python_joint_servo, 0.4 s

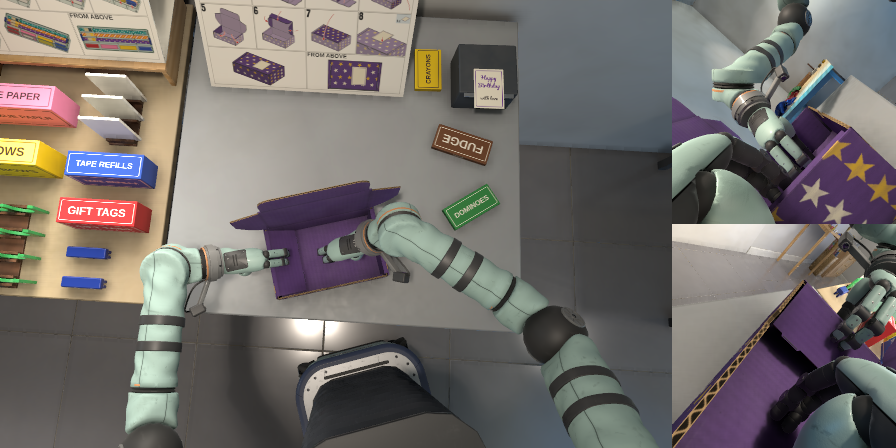R joints 39 20 -43 74 84 -71 -27, 460 -21 794, 0 0 -100, 14 99 0, 26, tips 13 20 104, 18 59 105, 4 59 104. L joints 34 24 -22 61 125 -90 -64, 475 110 831, -2 -47 -88, 3 88 -47, 28, tips 12 -20 104, 18 -61 105, 3 -60 106. Torso joints 304. Base. Camera 350 17 1745, 18 -4 -98, -24 -97 0
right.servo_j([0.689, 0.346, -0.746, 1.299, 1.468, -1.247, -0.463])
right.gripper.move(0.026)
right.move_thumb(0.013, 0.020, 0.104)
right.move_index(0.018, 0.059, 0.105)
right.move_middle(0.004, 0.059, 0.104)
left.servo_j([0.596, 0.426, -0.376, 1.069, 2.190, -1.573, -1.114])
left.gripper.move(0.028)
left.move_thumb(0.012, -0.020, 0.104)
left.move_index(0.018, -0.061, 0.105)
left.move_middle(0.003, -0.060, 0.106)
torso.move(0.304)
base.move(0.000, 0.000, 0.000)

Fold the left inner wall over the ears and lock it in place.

right.servo_j([0.683, 0.339, -0.745, 1.279, 1.465, -1.234, -0.488])
right.gripper.move(0.025)
right.move_thumb(0.013, 0.022, 0.104)
right.move_index(0.018, 0.058, 0.105)
right.move_middle(0.004, 0.060, 0.105)
left.servo_j([0.606, 0.414, -0.388, 1.032, 2.156, -1.562, -1.133])
left.gripper.move(0.026)
left.move_index(0.018, -0.060, 0.105)
left.move_middle(0.003, -0.059, 0.105)
